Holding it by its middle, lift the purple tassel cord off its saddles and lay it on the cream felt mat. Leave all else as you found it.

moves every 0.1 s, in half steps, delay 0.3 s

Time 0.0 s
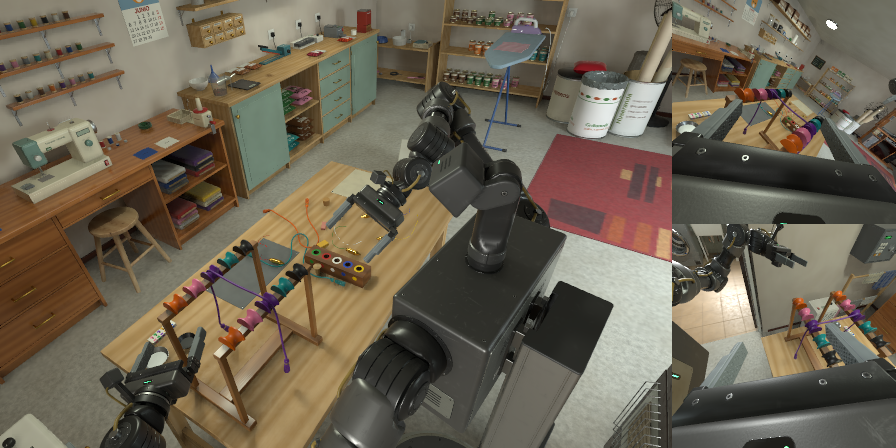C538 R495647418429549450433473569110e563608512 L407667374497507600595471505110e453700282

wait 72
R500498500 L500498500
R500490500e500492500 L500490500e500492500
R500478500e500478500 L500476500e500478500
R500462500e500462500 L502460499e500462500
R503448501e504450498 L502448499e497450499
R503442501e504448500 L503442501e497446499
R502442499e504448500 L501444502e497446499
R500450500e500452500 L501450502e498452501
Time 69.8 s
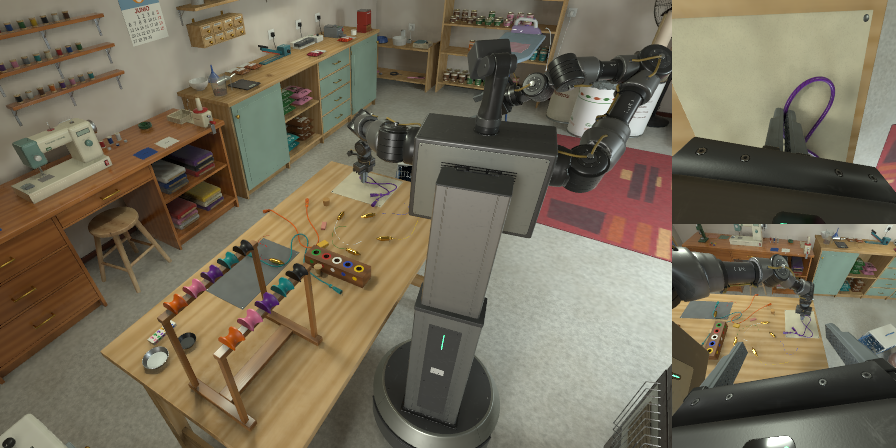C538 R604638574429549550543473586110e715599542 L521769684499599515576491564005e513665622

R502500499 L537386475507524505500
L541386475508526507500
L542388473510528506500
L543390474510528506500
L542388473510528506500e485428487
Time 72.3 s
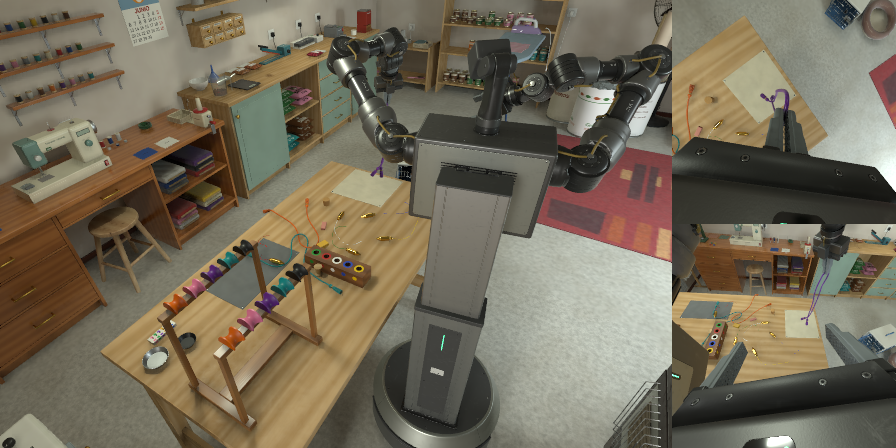C538 R604638574429549550543473586110e715599542 L544666670499594535599495516005e499598607

hold
hold
hold
hold
hold
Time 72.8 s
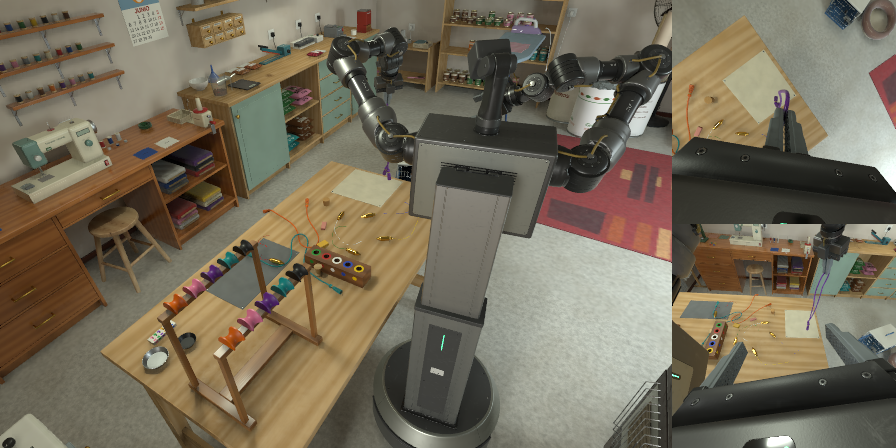C538 R604638574429549550543473586110e715599542 L544666670499593535599495516005e499599607

hold
hold
hold
hold
hold
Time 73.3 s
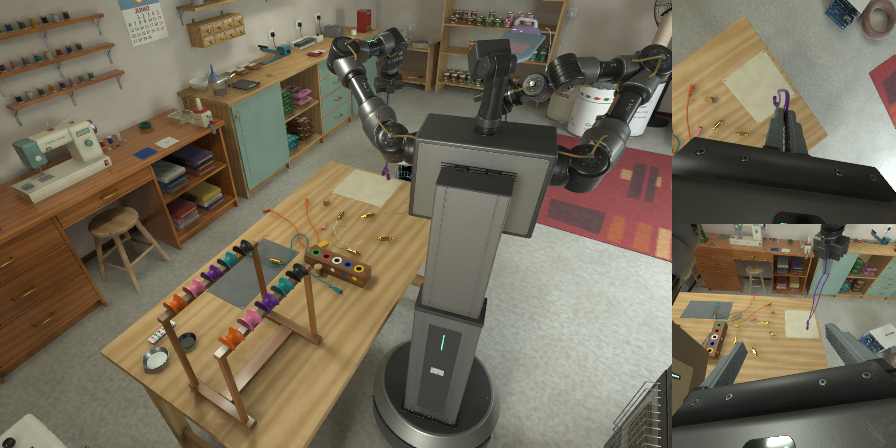C538 R604638574429549550543473586110e715599542 L544666670499593535599495516005e499599607

hold
hold
hold
hold
hold
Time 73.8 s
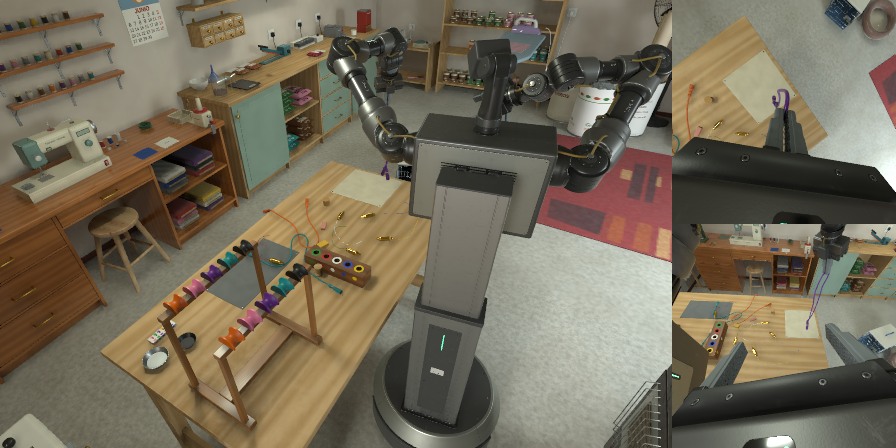C538 R604638574429549550543473586110e715599542 L544666670499593535599495516005e499599607

hold
hold
hold
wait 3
L500508500500502500500
L498518501499506503500
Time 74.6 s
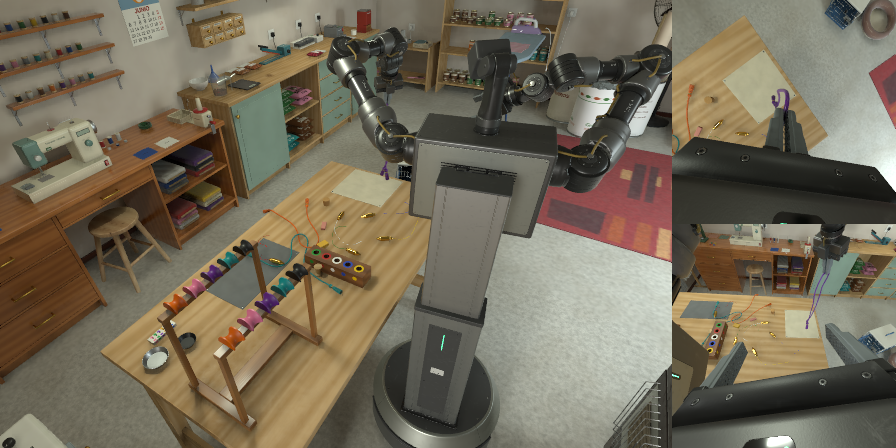C538 R604638574429549550543473586110e715599542 L544666670499593535599495516005e499599607

L496534500499510503500
L491544500500514504500
L480554496501516506500
L469560495500518509500
L456558492500520509500
L447552492500522509500
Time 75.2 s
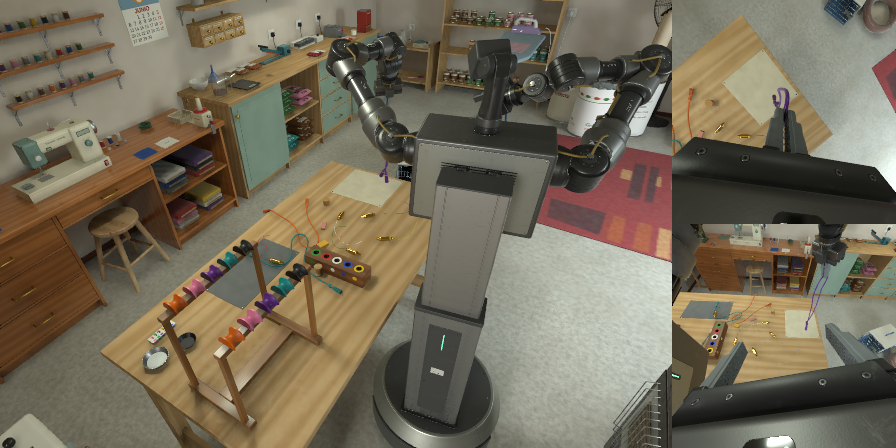C538 R604638574429549550543473586110e715599542 L544672670500594535599497510005e497601608

L441544493500522509500
L437540495498520510500e456522484
L437540499498520510500
L443542506500520509500
L443548510500520509500e463548493
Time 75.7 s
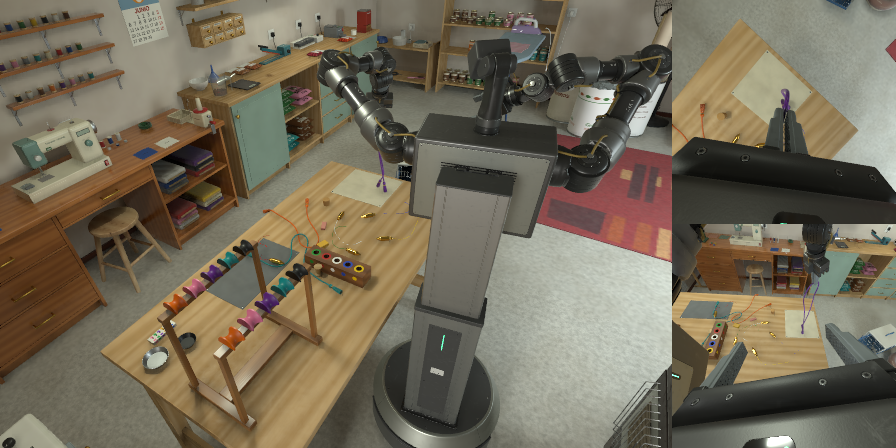C538 R604638574429549550543473586110e715599542 L532686668498594535600505492005e486610606

L445550516500520509500e466550494
L447550519501520511500e472552498
L450550525501522511500e476546496
L451550526500520509500e482548500
L453550527500520509500e487544502
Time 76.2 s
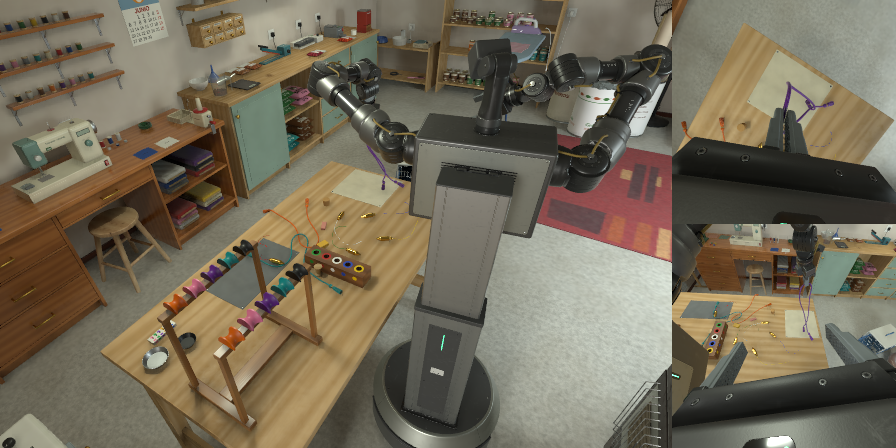C538 R604638574429549550543473586110e715599542 L518696670497594535596512475005e479620604

L454550529500520509500e490544503
L455550531502520508500e493540504
L456552533502520508500
L462552536502520508500
L473552540500520509500
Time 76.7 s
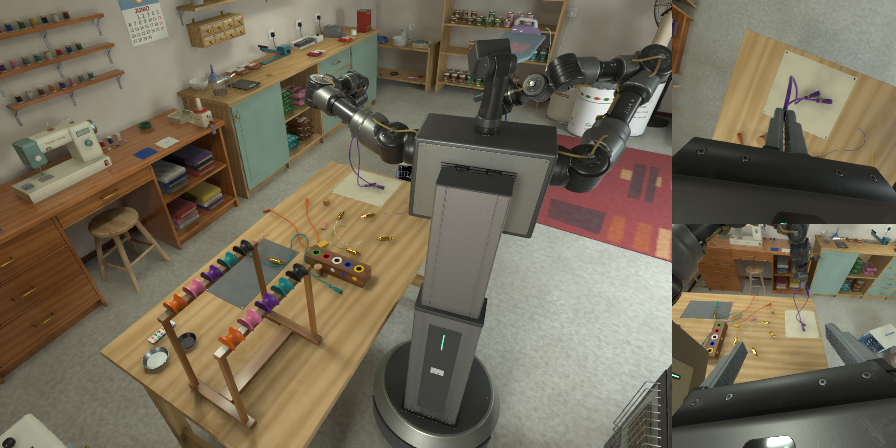C538 R604638574429549550543473586110e715599542 L507709677496594535589519459005e476630605

L481554543500520509500e524534522
L492556544500520509500
L502556546502520508500
L517554545502520508500
L527552542501518506500
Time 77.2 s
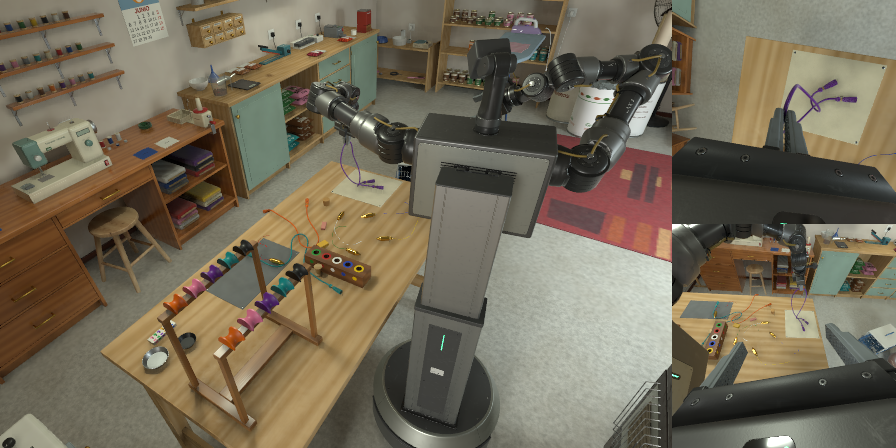C538 R604638574429550550543473586110e715599542 L499721686495593536580525445005e480638609

L539550539501518506500
L546546535501520506500
L551546531501520506500
L553546526501520506500
L554546518501518506500
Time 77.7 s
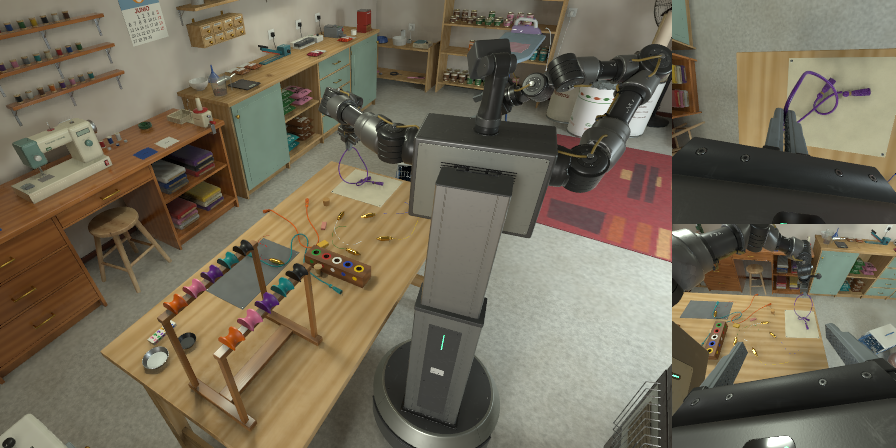C538 R604638574429550550543473586110e715599542 L505734696496593536569529434005e494645617

L555546513501518506500
L555548504501518506500
L554550492499520507500
L548550479499520507500
L542550468498520505500
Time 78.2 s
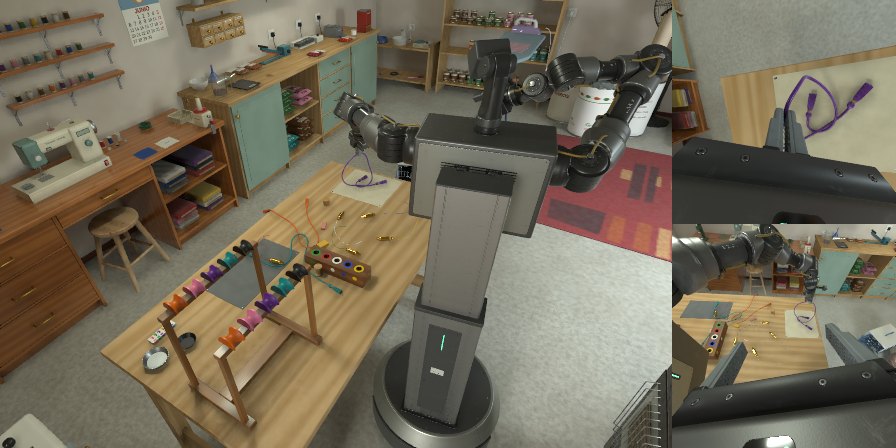C538 R604638574429550550543473586110e715599542 L517745701497593537556532424005e507653622

L534550456498518505500
L529548450498518505500e485518492
L524546444498518505500e478520491
L519542444498518505500
L517538445499518507500
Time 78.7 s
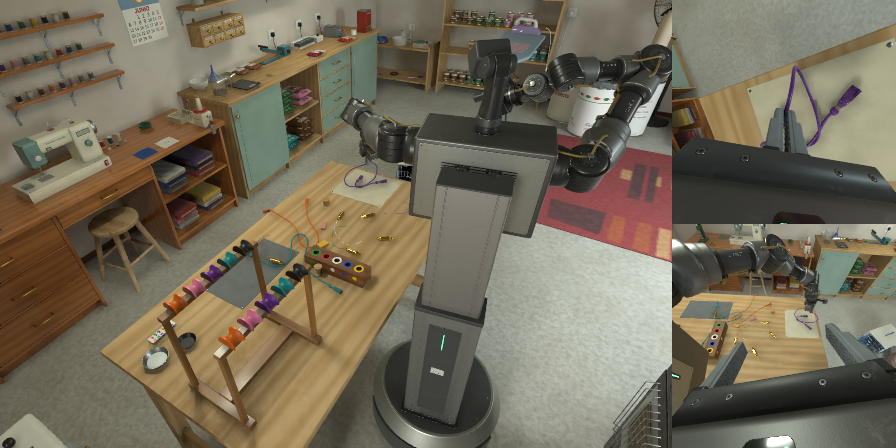C538 R604638574429550550543473586110e715599542 L528757695498593537541534416005e509658622

L513536445498516505500
L509532451498514505500
L508524461499512503500
L507518470499510503500
L505514478499506503500
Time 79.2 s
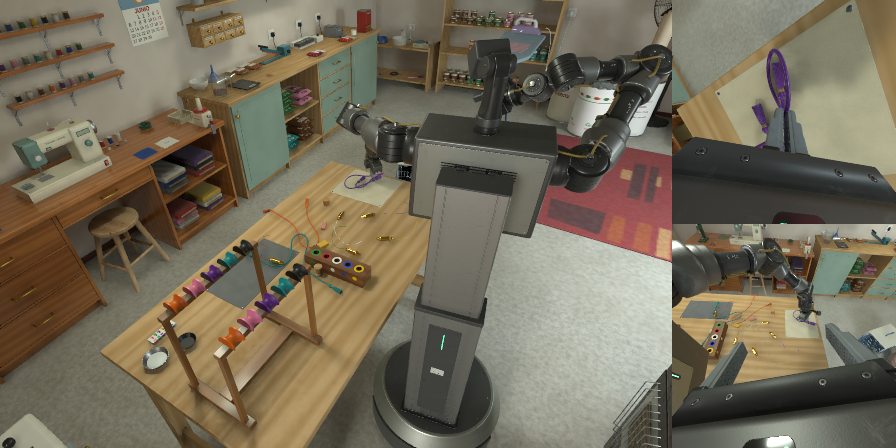C538 R604638574429550550543473586110e715599542 L532766683498593536528535411005e505660621

L503508488
hold
hold
hold
hold
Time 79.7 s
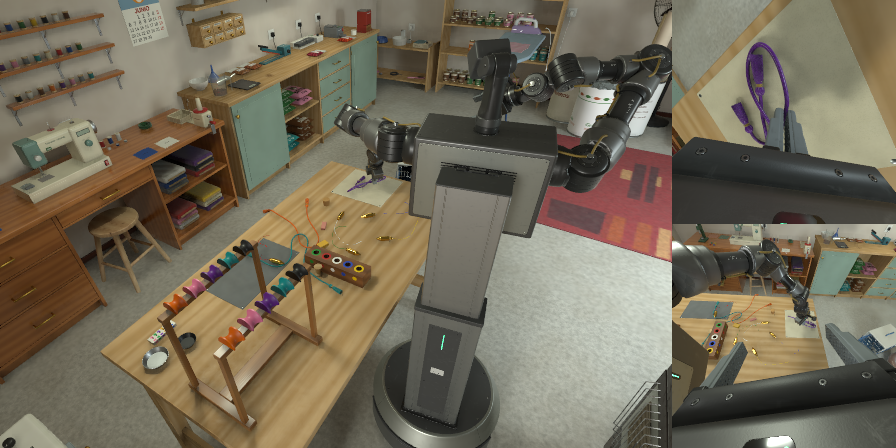C538 R604638574429549550543473586110e715599542 L533771677498594535521535409005e504662620

hold
hold
hold
hold
hold
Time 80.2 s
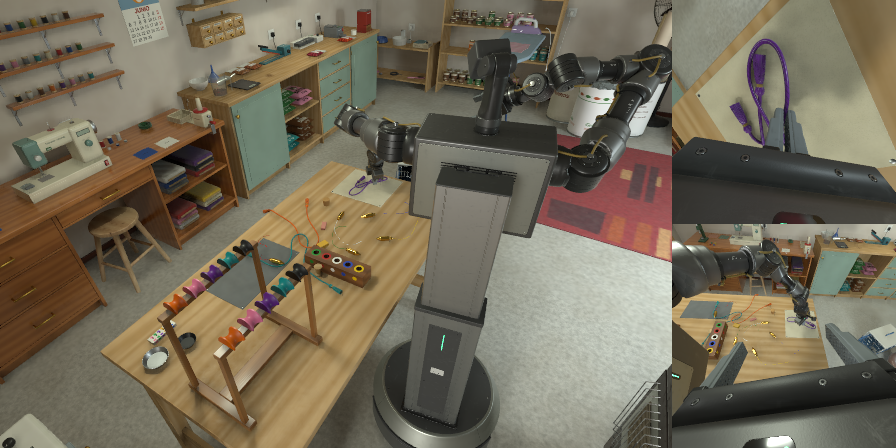C538 R604638574429550550543473586110e715599542 L533771676498594535521535409005e503662620

hold
hold
hold
L503506496
L505514493
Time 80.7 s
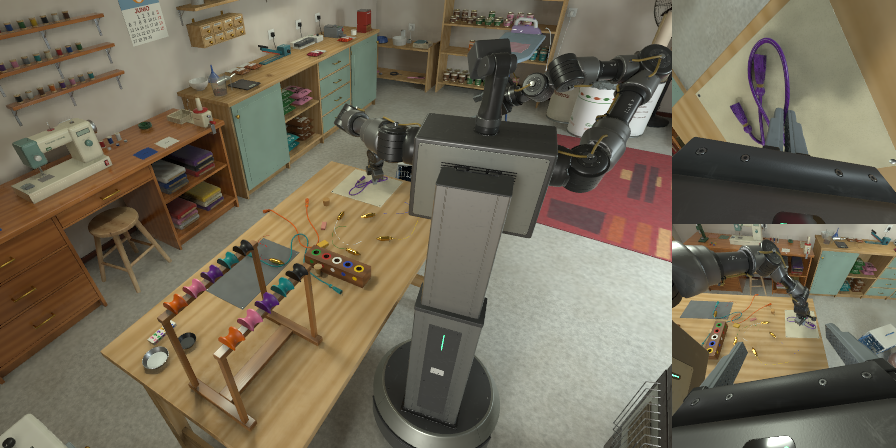C538 R604638574429549550543473586110e715599542 L533771677498594535521535409005e503662620

L510526488
L512530488
L510524488
hold
hold
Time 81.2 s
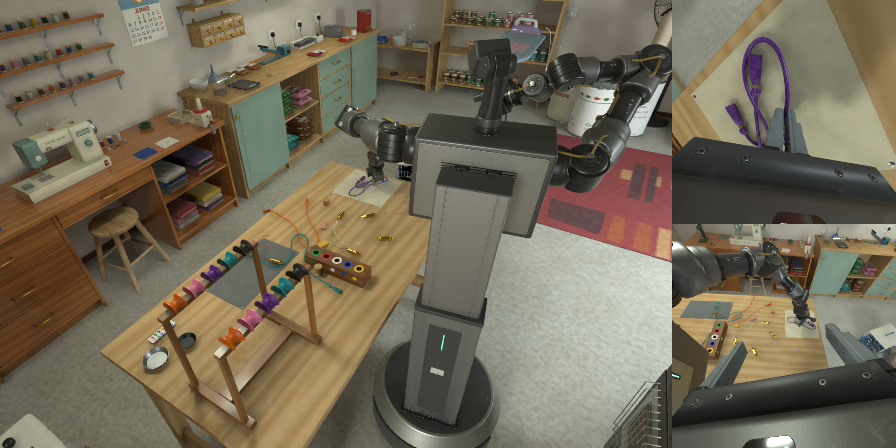C538 R604638574429549550543473586110e715599542 L534773675498594535521535409005e504663620

hold
hold
hold
L499496498500500500540
L500488496500500500540
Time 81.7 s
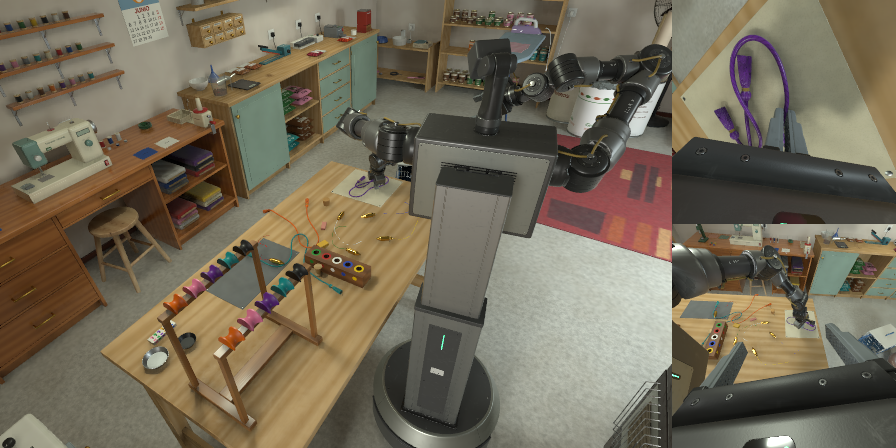C538 R604638574429549550543473586110e715599542 L535776674498594535521535409005e505666620

L500474491500500500540
L501458484500500500540
L501438475500500500540
L502418468500500500540
L502402463500500500539
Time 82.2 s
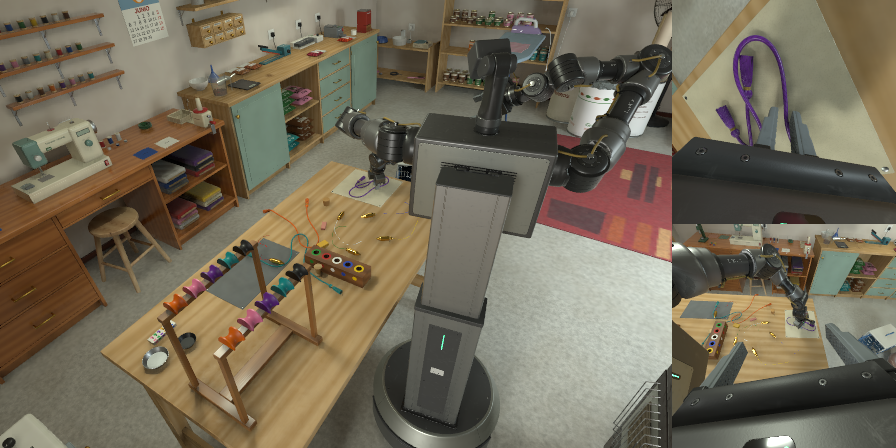C538 R604638574429550550543473586110e715599542 L535774673498594535521535409025e504664620

L501396462
L502402463
L502416468e473446491
L501438475
L500456482
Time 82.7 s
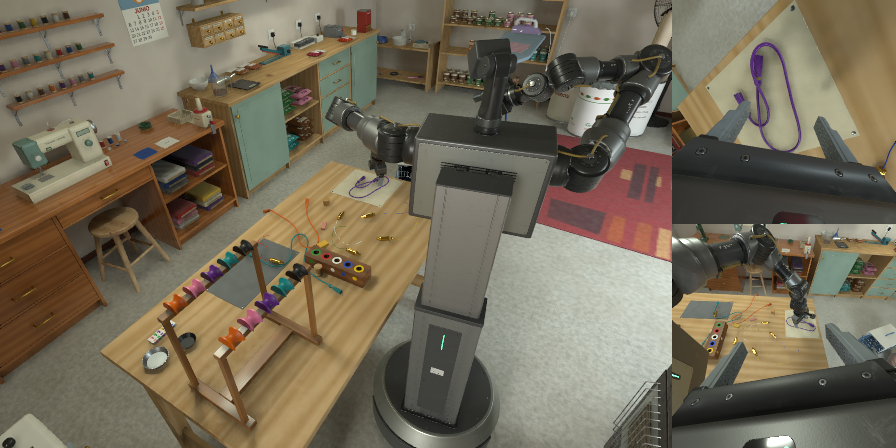C538 R604638574429549550543473586110e715599542 L536755666498593536521535409093e494651617

L500478491
L501490497
hold
hold
hold
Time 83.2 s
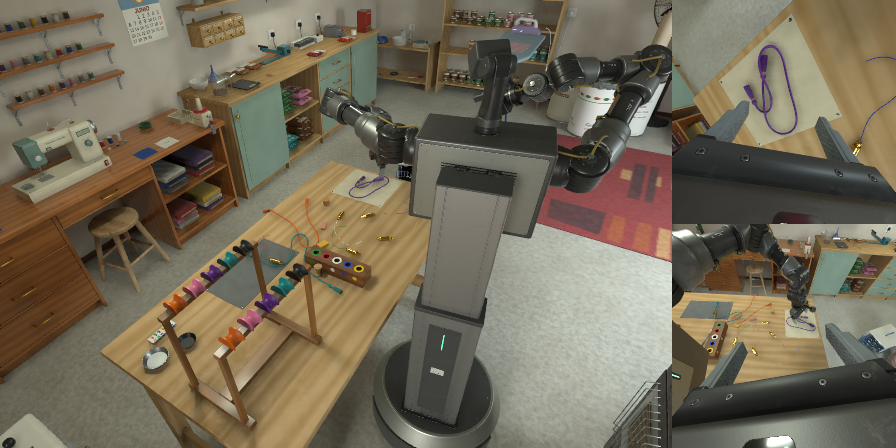C538 R604638574429549550543473586110e715600542 L536741661498593536521535409093e489643615

hold
hold
hold
hold
hold
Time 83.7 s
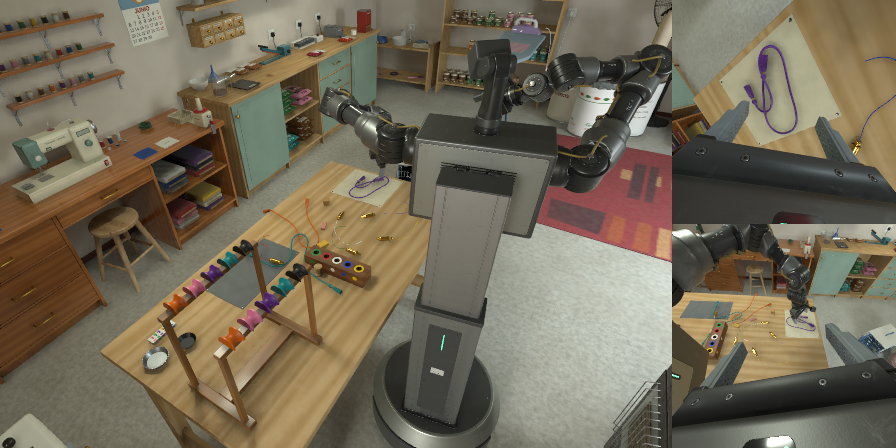C538 R604638574429549550543473586110e715599542 L536741661498594535521535409093e489643615

hold
hold
hold
hold
hold
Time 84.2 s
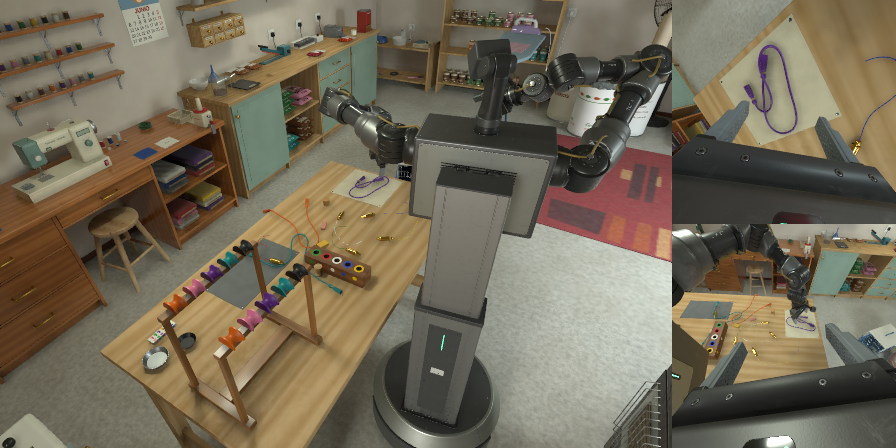C538 R604638574429549550543473586110e715599542 L536741661498594535521535409093e489643615

done
